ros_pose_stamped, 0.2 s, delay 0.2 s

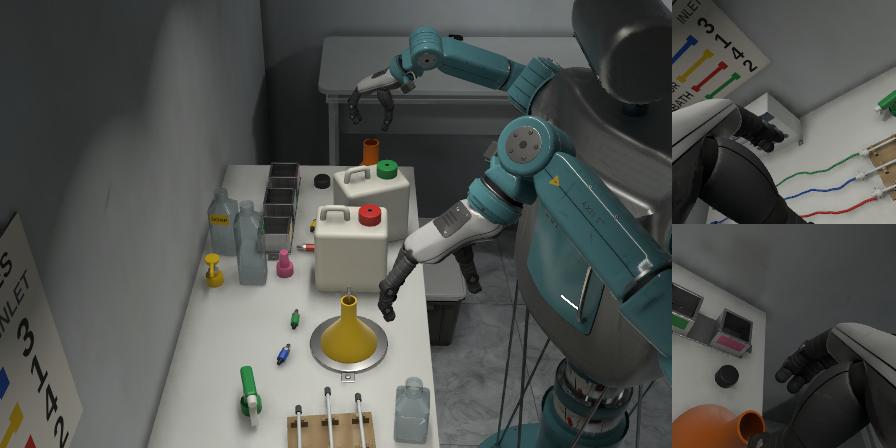R 255 -599 982, 4 -3 -100, 71 -71 5, 54, tips 15 12 125, 21 81 125, 4 81 126. L 461 171 1176, 0 0 -100, -100 0 0, 96, tips 15 12 123, 21 -106 124, 4 -106 125. Base. Camera 776 783 1790, -24 -77 -60, -95 31 -1
right_pose: {position: {x: 0.2551, y: -0.5992, z: 0.9821}, orientation: {x: 0.924, y: 0.382, z: 0.011, w: 0.021}}
right_gripper: {position: 0.0538}
right_thumb: {thumb_x: 0.0145, thumb_y: 0.0124, thumb_z: 0.1246}
right_index: {index_x: 0.0212, index_y: 0.0809, index_z: 0.1254}
right_middle: {middle_x: 0.0036, middle_y: 0.0814, middle_z: 0.1259}
left_pose: {position: {x: 0.4612, y: 0.1713, z: 1.1756}, orientation: {x: 0.708, y: -0.707, z: 0.000, w: 0.001}}
left_gripper: {position: 0.0960}
left_thumb: {thumb_x: 0.0152, thumb_y: 0.0120, thumb_z: 0.1231}
left_index: {index_x: 0.0212, index_y: -0.1057, index_z: 0.1242}
left_middle: {middle_x: 0.0041, middle_y: -0.1062, middle_z: 0.1253}
base: {forward: 0.0000, left: 0.0000, turn_left: 0.000}

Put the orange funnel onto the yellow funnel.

right_pose: {position: {x: 0.2497, y: -0.6062, z: 0.9516}, orientation: {x: 0.935, y: 0.353, z: 0.013, w: 0.026}}
right_gripper: {position: 0.0541}
right_thumb: {thumb_x: 0.0146, thumb_y: 0.0124, thumb_z: 0.1246}
right_index: {index_x: 0.0212, index_y: 0.0808, index_z: 0.1253}
right_middle: {middle_x: 0.0036, middle_y: 0.0815, middle_z: 0.1259}
left_pose: {position: {x: 0.4613, y: 0.1712, z: 1.1753}, orientation: {x: 0.708, y: -0.707, z: 0.000, w: 0.000}}
